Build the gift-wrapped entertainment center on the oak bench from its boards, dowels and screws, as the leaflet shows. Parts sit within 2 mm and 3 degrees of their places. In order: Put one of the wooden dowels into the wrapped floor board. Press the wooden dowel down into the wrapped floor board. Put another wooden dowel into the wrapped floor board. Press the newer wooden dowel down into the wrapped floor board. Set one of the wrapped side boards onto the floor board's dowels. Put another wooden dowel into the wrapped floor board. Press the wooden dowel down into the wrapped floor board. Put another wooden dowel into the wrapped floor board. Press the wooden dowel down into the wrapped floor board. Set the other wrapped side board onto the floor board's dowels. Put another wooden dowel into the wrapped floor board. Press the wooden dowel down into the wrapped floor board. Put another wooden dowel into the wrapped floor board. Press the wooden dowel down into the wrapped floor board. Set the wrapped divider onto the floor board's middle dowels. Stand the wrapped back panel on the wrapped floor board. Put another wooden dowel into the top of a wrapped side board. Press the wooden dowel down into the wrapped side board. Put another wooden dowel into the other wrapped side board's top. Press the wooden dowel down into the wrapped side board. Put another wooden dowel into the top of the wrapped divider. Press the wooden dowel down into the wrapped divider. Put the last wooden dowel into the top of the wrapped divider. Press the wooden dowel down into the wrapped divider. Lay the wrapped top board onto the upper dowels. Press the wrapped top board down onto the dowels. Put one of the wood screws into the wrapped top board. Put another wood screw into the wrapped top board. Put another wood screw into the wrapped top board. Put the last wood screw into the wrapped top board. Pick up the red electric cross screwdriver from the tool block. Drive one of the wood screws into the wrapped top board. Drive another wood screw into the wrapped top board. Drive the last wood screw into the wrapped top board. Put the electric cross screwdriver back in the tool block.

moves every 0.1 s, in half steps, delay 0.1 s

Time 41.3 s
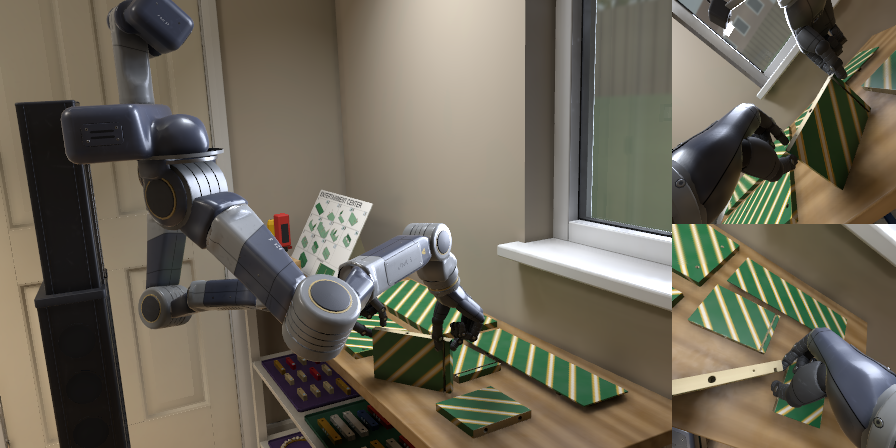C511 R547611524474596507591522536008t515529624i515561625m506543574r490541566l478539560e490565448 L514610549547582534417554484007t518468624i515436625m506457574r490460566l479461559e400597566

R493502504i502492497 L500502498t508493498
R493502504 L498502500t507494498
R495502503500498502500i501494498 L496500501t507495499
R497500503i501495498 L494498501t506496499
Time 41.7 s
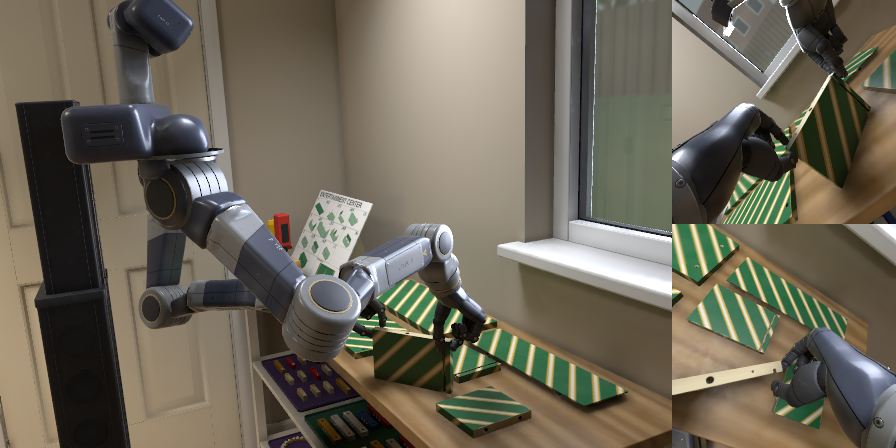C511 R548611523474596507591522536007t515529624i516559624m506543575r490541566l478539560e490565448 L513610549547581533418554485005t519467624i515436625m506457574r490460566l479461559e400598567

R500500500i500497499 L491498504t504498499
R509500496i500498499 L483500508
R514498490i500501500 L480498511t500501500
R511496493i499505501 L486496510t495504501
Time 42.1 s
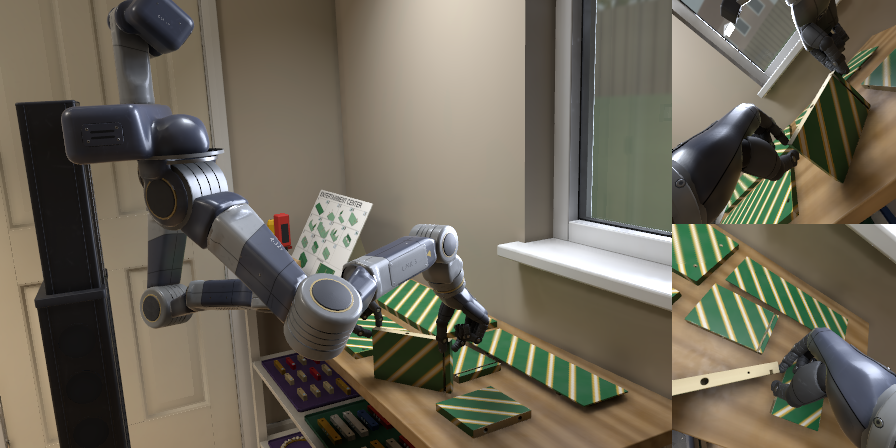C511 R549611523473596507590523537005t515529624i516556623m506543575r490541566l478539560e491565448 L511610550548581533418555484003t523465623i515436625m506457574r490460566l479461559e399598570

Ri499507502 L493498506t493505501
Lt494504501
Lt497503501
hold
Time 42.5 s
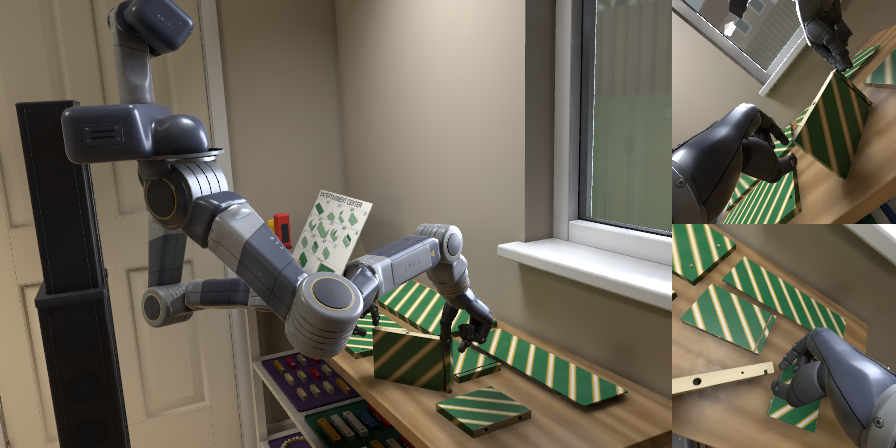C511 R551611522473596507590523537009t515529624i515563625m506543575r490541566l478539560e491564448 L510610551548581533418555484008t516470624i515436625m506457574r490460566l479461559e399599573

hold
hold
R496498501 L497498503
hold
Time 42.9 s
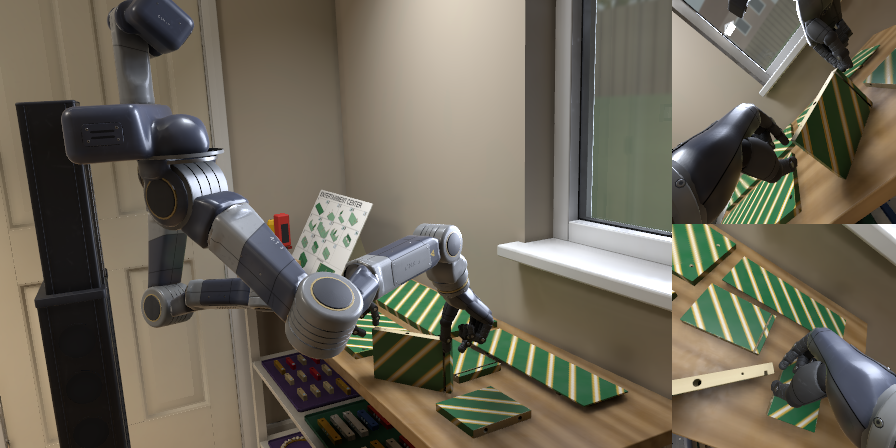C511 R551611522473596507590523537009t515529624i515563625m506543575r490541566l478539560e491564448 L510610551548581533418555484010t515471625i515436625m506457574r490460566l479461559e399599573

hold
hold
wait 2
Le490496484
Le483494471
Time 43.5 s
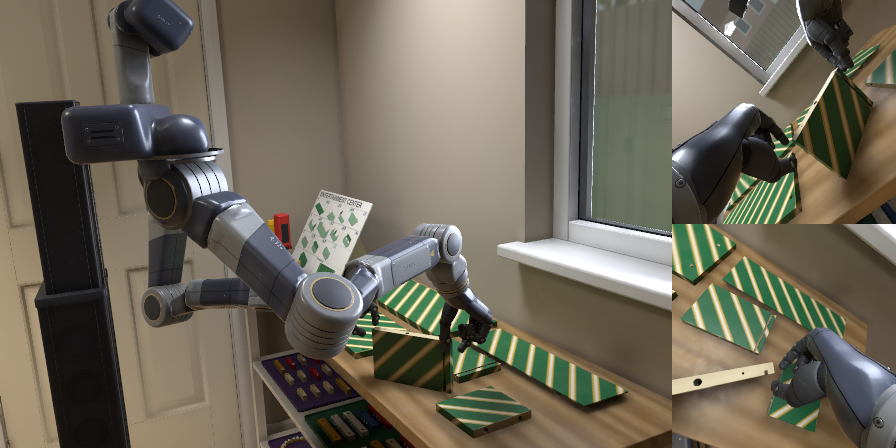C511 R550611522473596507590523537009t515529624i515563625m506543575r490541566l478539560e491564448 L510610552548581533418555484010t515471625i515436625m506457574r490460566l479461559e399599573

Le480492466
Le479490462
Le477486456
Le476482450
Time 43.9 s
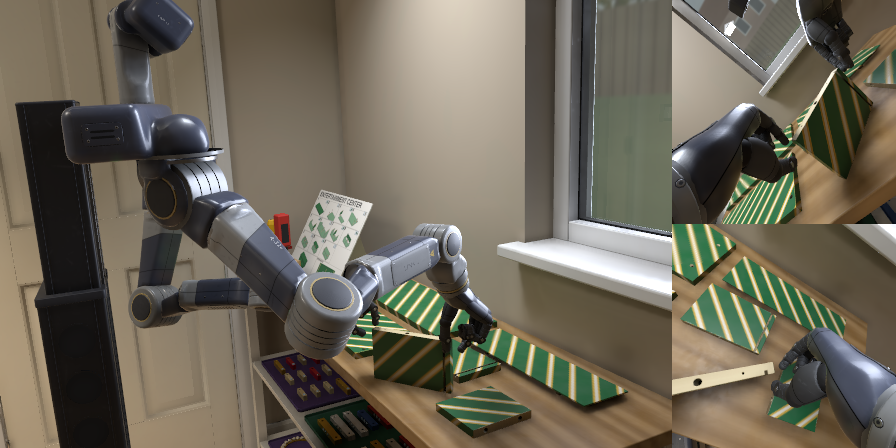C511 R550611522473596507590523537009t515529624i515563625m506543575r490541566l478539560e491564448 L510610551548581533418555484009t515471625i515436625m506457574r490460566l479461559e394597566

Le478480450
hold
hold
hold
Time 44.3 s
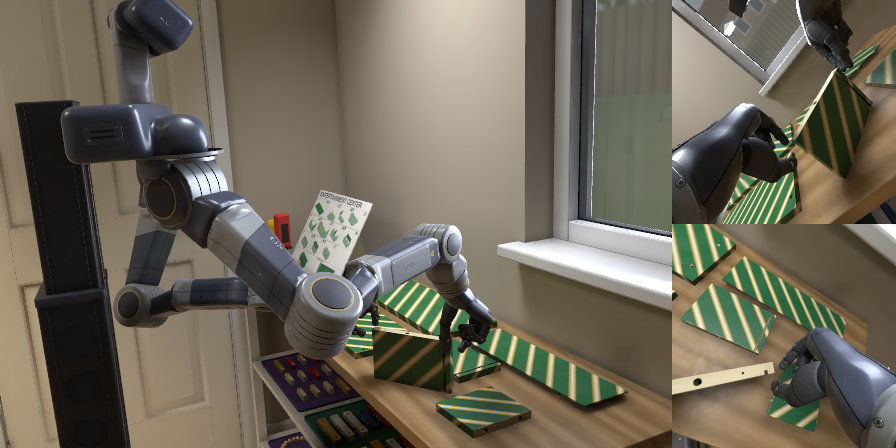C511 R550611522473596507590523537009t515529624i515563625m506543575r490541566l478539560e491564448 L510610551548581533418555484009t515471625i515436625m506457574r490460566l479461559e390594557

hold
Le504504507
Le511510520
Rt500499500i499503500 Lt500502500i500498501e515512529
Rt500494500i499507500 L497494503t500506500i500493501
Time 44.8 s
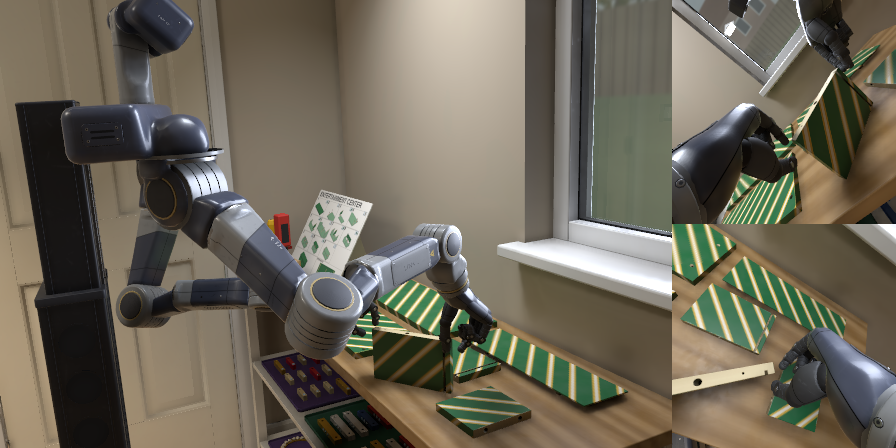C511 R550611522473596507590523537009t515529624i515563625m506543575r490541566l478539560e491564448 L510610551548581533418555484009t515471625i515436625m506457574r490460566l479461559e391595560

Ri500507500 L497484503i500494500
R492470508496494499500 L493460512497502503500e501498494
R486428518489488498500 L486438528494506510500e501498494
R480404521485484497500 L479432542491508514500
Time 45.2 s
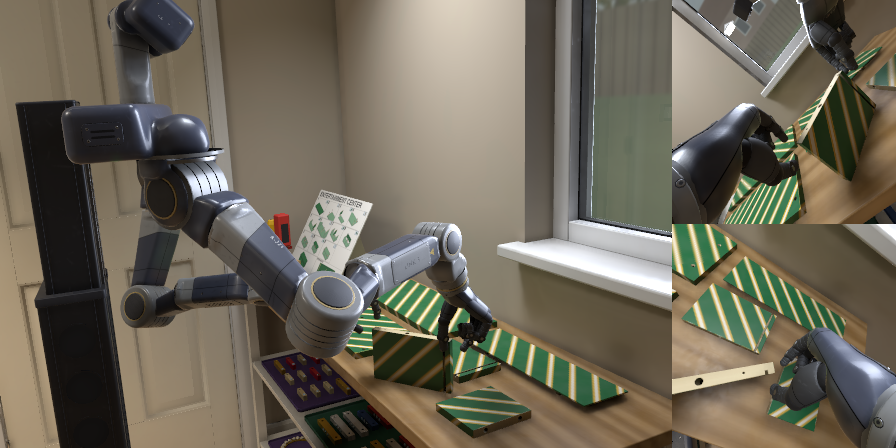C511 R550609522473596505590523538018t515524624i515570625m506543575r490541566l478539560e492563448 L509605552547582532417554484018t515476625i516430625m506457574r490460566l479461559e392595562

R477400518485480497500e542436511 L475438549489510515500
R476406510487474497500e532440505 L469456559488512517500
R471416501489470496500e523446501 L463476568487516522500
R472442494493468496500 L457498572488518526500
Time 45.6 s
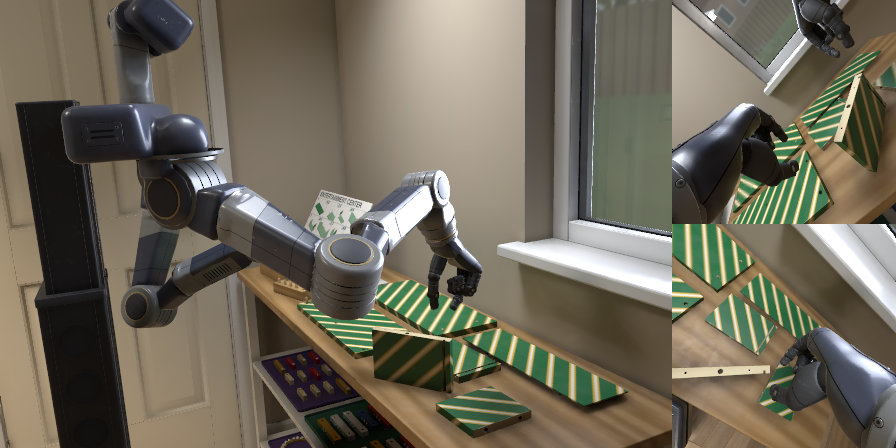C511 R546588525476597491583525549018t515523624i515570625m506543575r490541566l478539560e500550450 L504593563539589522410542487018t515477625i516430625m506457574r490460566l479461559e393595561

R475472491499466494500 L456516574488518526500
R478504495506468492500 L462524573488516526500
R480530501510470489500 L467524568490516525500e523512597
R484548510514472489500 L470518565491514525500e523504647
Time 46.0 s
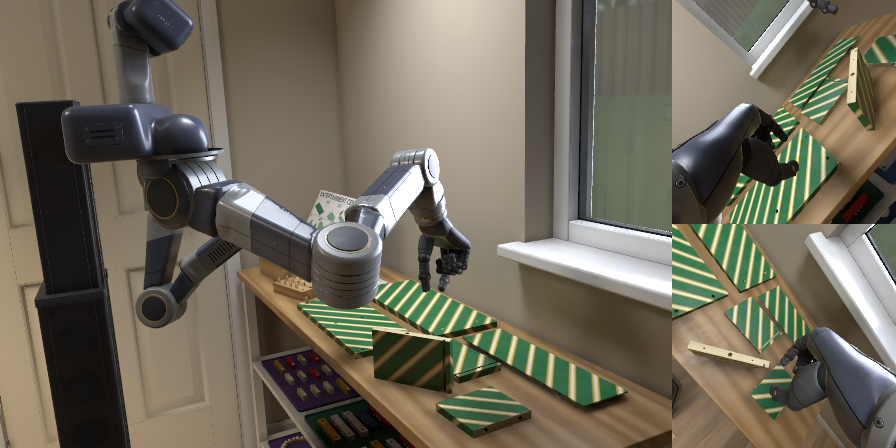C511 R541581524484598485570522568018t515523624i515570625m506543575r490541566l478539560e499548446 L495595578523597509403524496018t515477625i516430625m506457574r490460566l479461559e397598573

R488558519516476490500 L477506559492512520500e522490653
R490566527514480490500 L482496556494510520500
R491572533516482488500 L489482556494510520500
R495566530516484488500e466548506 L493472549494510518500
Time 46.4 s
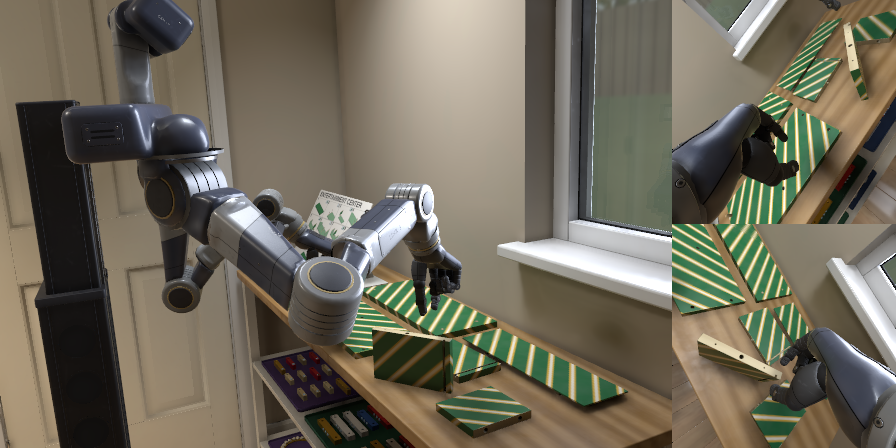C511 R539594528494600493557509582018t515523624i515570625m506543575r490541566l478539560e491559444 L490597592507600503400507504018t515477625i516430625m506457574r490460566l479461559e401597602

R496542517e480526503 L496480526
R497520505e492512502 L497494507
Re498504500
hold
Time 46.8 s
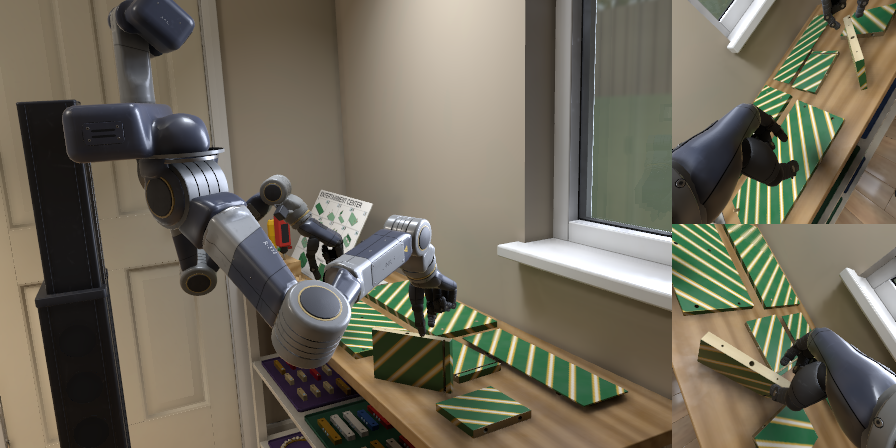C511 R539604533500600500551501586018t515523624i515570625m506543575r490541566l478539560e487566444 L489593598500600500400500509018t515477625i516430625m506457574r490460566l479461559e406592615

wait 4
L498498499
hold
L500500498
hold
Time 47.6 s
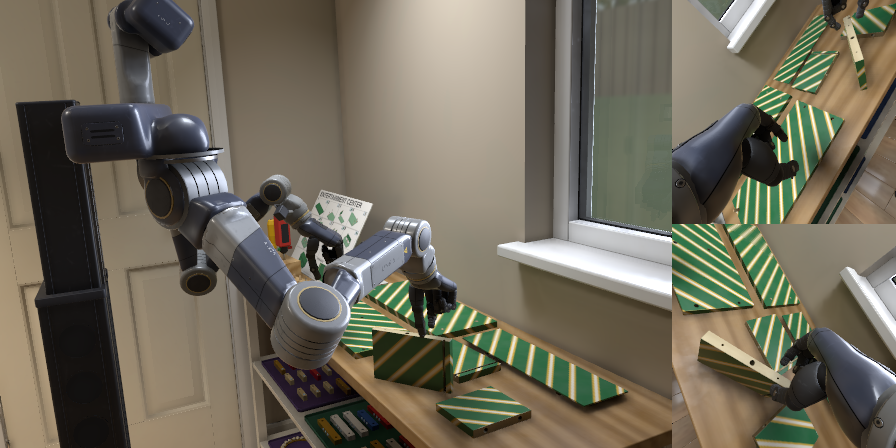C511 R539604532499600500552501586018t515523624i515570625m506543575r490541566l478539560e487566444 L489593598500600500400500509018t515477625i516430625m506457574r490460566l479461559e407592615

hold
R500510498
R501522496501500498500
R501534498
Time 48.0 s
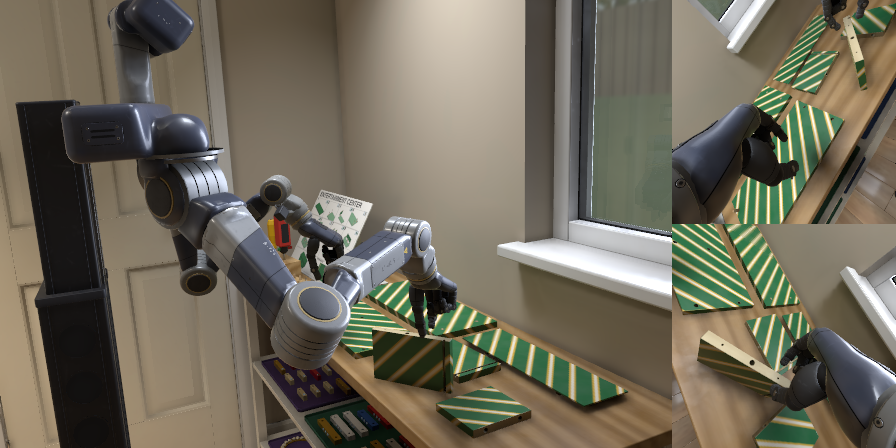C511 R539605532499600500552501586018t515523624i515570625m506543575r490541566l478539560e486567444 L489594598500600500400500509018t515477625i516430625m506457574r490460566l479461559e407592615

R500542500
R498542499
R498534499
R498520500
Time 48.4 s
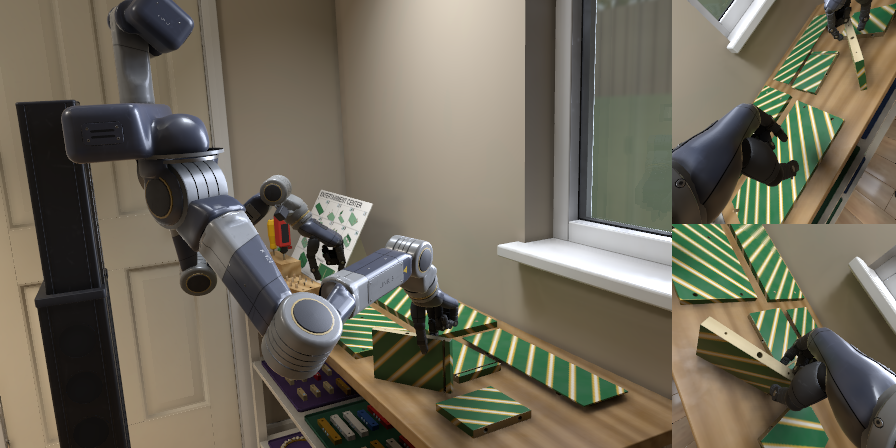C511 R539613532500600500551500586018t515523624i515570625m506543575r490541566l478539560e483571445 L489594598500600500400500509018t515477625i516430625m506457574r490460566l479461559e407592615

hold
hold
hold
Rt500505500i499496500
hold
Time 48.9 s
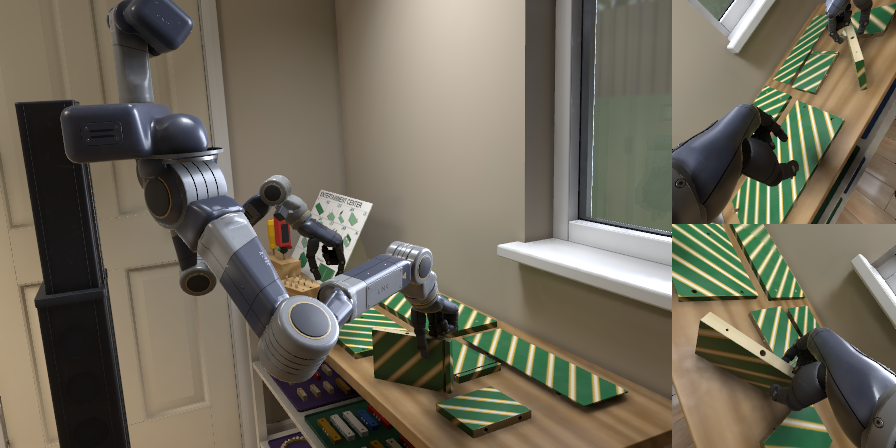C511 R539615532501600501552499586018t515523624i515571625m506543572r490541566l478539560e482572446 L489594598500600500400500509018t515477625i516430625m506457574r490460566l479461559e407592615

Rt500505500i500495500
Rt500504500i500495500
Rt500504500i500495500
Ri500495500
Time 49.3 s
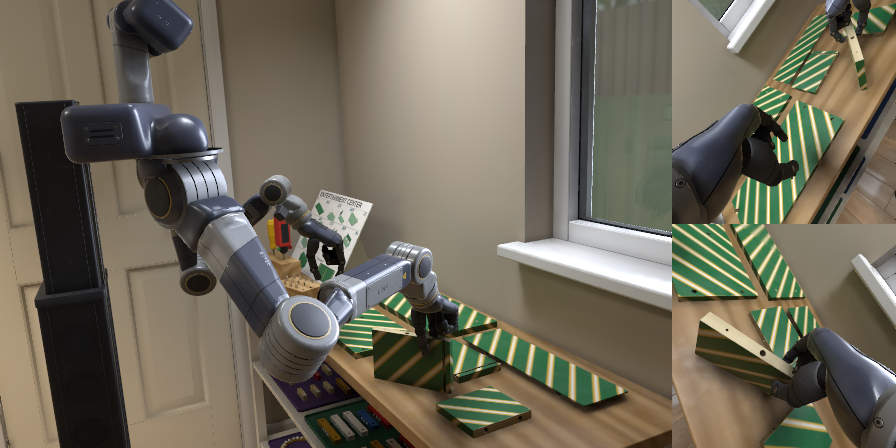C511 R539615532501600501552499586010t515529624i515566625m506543572r490541566l478539560e482572446 L489594598500600500400500509018t515477625i516430625m506457574r490460566l479461559e407592615

Rt500501500i501494500
Rt500499500i501494500
Ri501494500
Rt501505499i501495498
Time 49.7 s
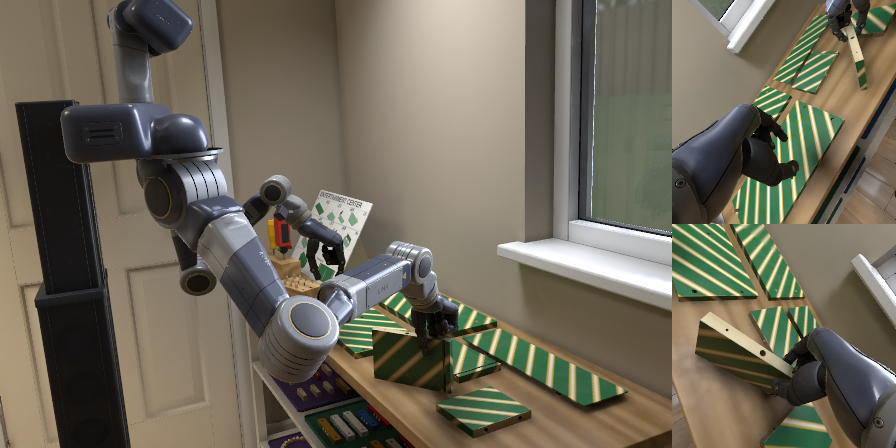C511 R539615532501600501552499586006t515530624i516560626m506543572r490541566l478539560e482572446 L489594598500600500400500509018t515477625i516430625m506457574r490460566l479461559e407592615

Rt501516495i502485494m500501500r500500498l500500498
Rt502526490i504476488m500500497r500500497l501500497
Rt503527489i505473487m500500497
Rt503527489m500500497r500500497l501501497
Rm500500497r500500497
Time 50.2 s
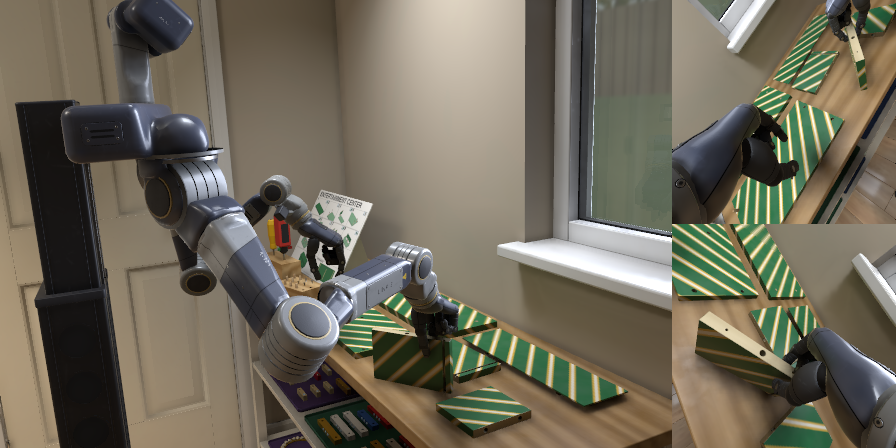C511 R539615532501600500552499586003t515533624i517557625m506544569r490541563l479539557e482572446 L489594598500600500400500509018t515477625i516430625m506457574r490460566l479461559e407592615

R496504499m500500497l500500498
Rm500500497r500500497l500500498
R496500499
R496492499m500501497r500501497l500501498
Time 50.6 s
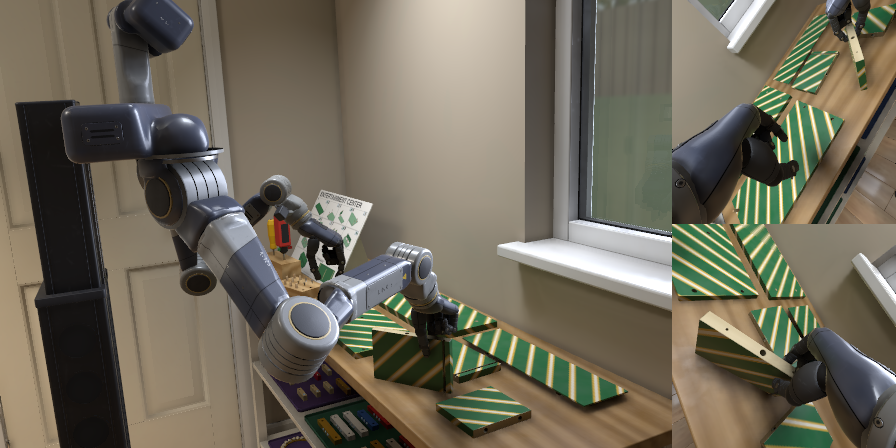C511 R539615532501600501552499586003t515533624i516558625m506544566r490540560l479540554e482572446 L489594598500600500400500509018t515477625i516430625m506457574r490460566l479461559e407592615

R496480499
R498466500e515482494
R498452500r499501499l500501498
R498438500
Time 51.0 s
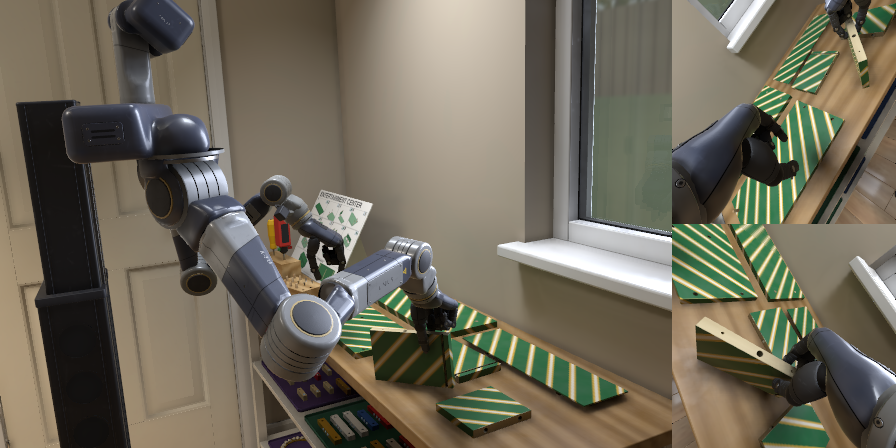C511 R539612532501600500552500586003t515533624i516557625m506545563r490541557l479541552e483570445 L489594598500600500400500509018t515477625i516430625m506457574r490460566l479461559e407592615

R498446500
R498472500r500501499
hold
hold
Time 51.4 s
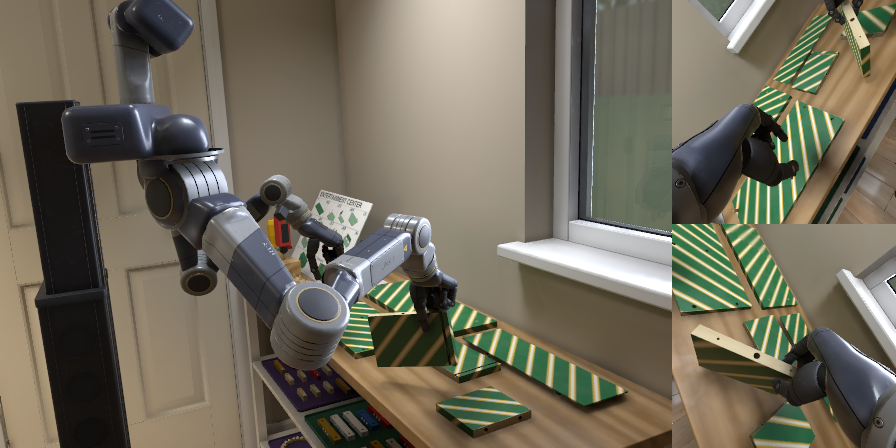C511 R539602532501600500552500586003t514533624i517558625m506545563r490542556l478542551e486566444 L489594598500600500400500509018t515477625i516430625m506457574r490460566l479461559e407592615

hold
hold
hold
R498498499
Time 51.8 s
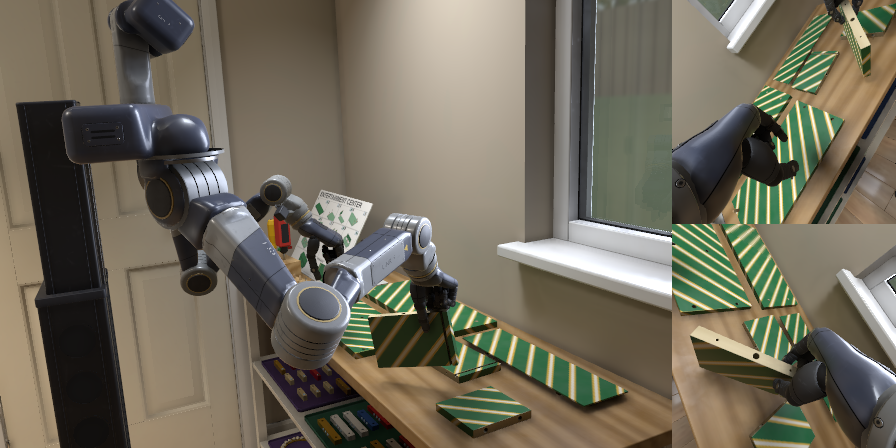C511 R539602532501600500552500586003t514533624i517558625m506545563r490543556l478542551e486566444 L489594598500600500400500509018t515477625i516430625m506457574r490460566l479461559e407592615

hold
R498498499t505526489
hold
hold
B501501501
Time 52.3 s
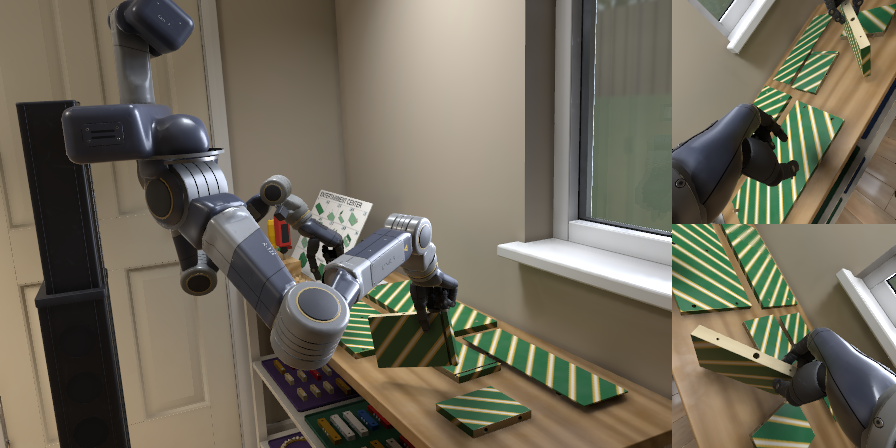C511 R539602532501600500552500586003t514533624i517558625m506545563r490543556l478542551e486566444 L489594598500600500400500509018t515477625i516430625m506457574r490460566l479461559e407592615

B506506508
B515517521
B525528536
L499504515 B533536546
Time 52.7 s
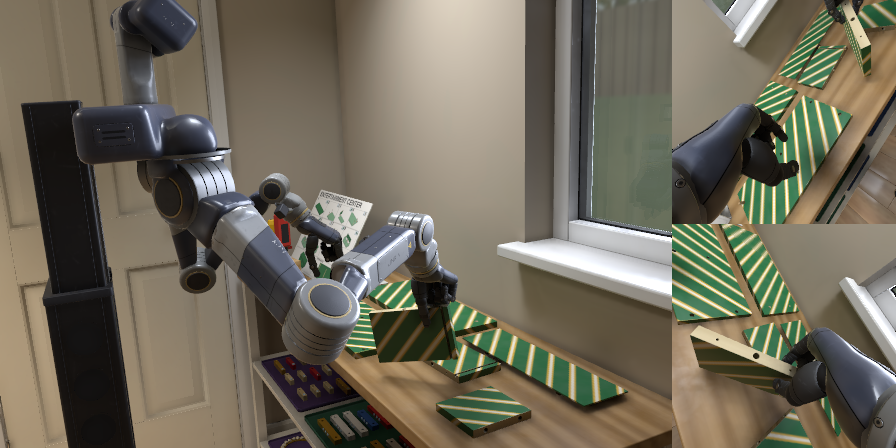C511 R541602542501600501548499588003t514533624i517558625m506545563r490543556l478542551e490566451 L488593606500600501400500504018t515477625i516430625m506457574r490460566l479461559e406592619

B536540550
B535539548
B530533542
B521524531
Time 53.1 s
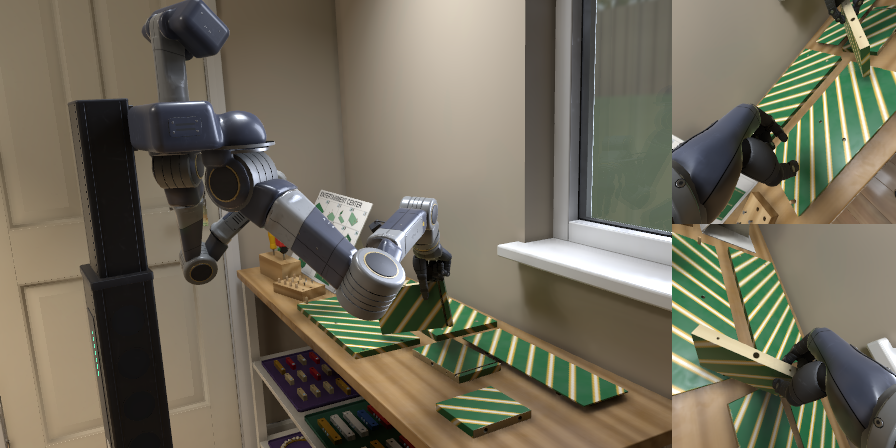C511 R546603586500600500534500594003t514533624i517558625m506545563r490543556l478542551e509566485 L484594642499600500401499489018t515477625i516430625m506457574r490460566l479461559e400592640

Rt506526489 B511512517
hold
hold
hold
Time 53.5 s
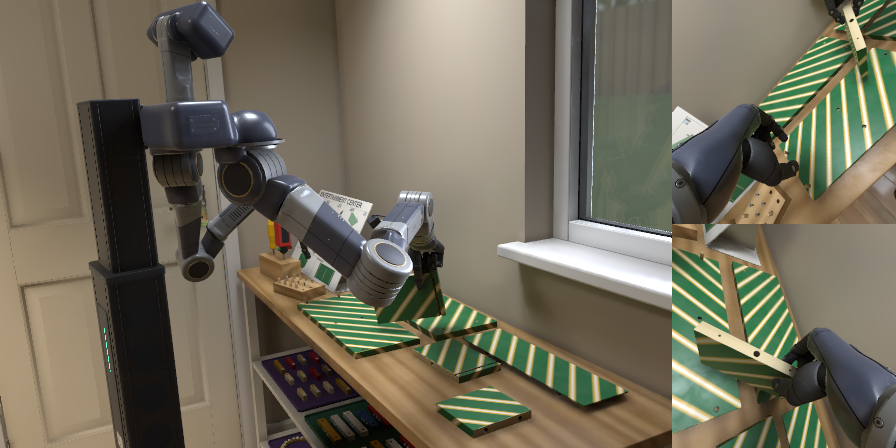C511 R545602598501600500530500595003t516533624i517558625m506545563r490543556l478542551e514566500 L481593650500600500401500485018t515477625i516430625m506457574r490460566l479461559e397593647

hold
hold
hold
hold
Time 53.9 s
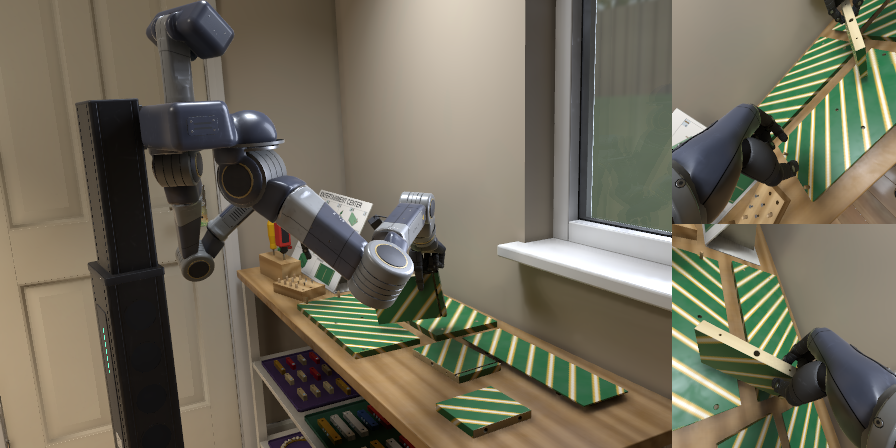C511 R545603597500600500530500595003t516533624i517558625m506545563r490543556l478542551e514566500 L481594650499600500401499485018t515477625i516430625m506457574r490460566l479461559e397592647

hold
hold
R497498503 L496498501500502500500
R482494521500498500500 L491496504503514497500
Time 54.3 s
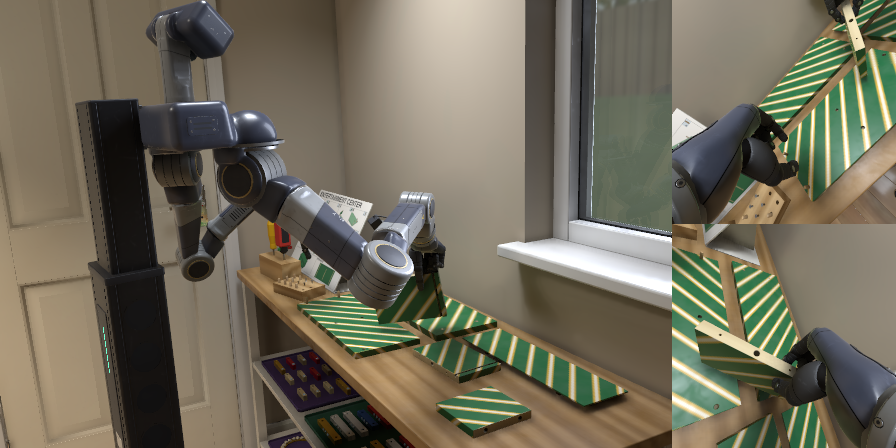C511 R545602597501600500530500595003t516533624i517558625m506545563r490543556l478542551e514566500 L481593650500600500401500485018t515477625i516430625m506457574r490460566l479461559e397592647

R466490539502496500500 L483494506507526496500
R451488561502494501500 L478492503509532496500
R442486577502492501500 L476490504509534496500
R444486585502490501500e531488569 L476490504509534496500
